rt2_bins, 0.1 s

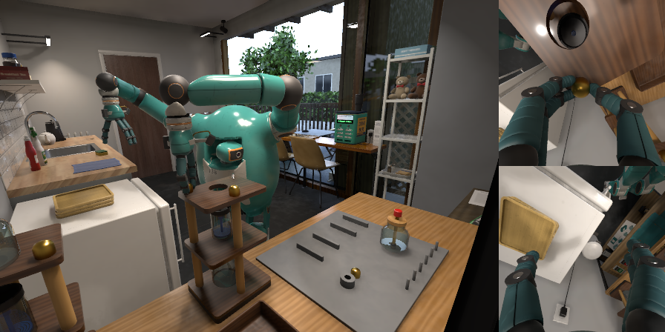R 250 -421 1157, 0 -1 -100, 0 100 -1, 126, tips 0 -75 146, 12 74 147, -12 74 147. L 528 77 1098, 0 0 -100, 92 39 0, 17, tips 0 18 145, 12 -17 147, -12 -16 146. Base. Camera 1029 420 1315, -91 -31 -28, -31 95 -5

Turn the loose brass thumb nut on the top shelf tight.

0 128 128 128 128 128 128 0 128 128 128 128 128 128 128 128 128 128 128 128 128 128 85 250 128 128 128 128 128 128 128 128 128 128 128 128
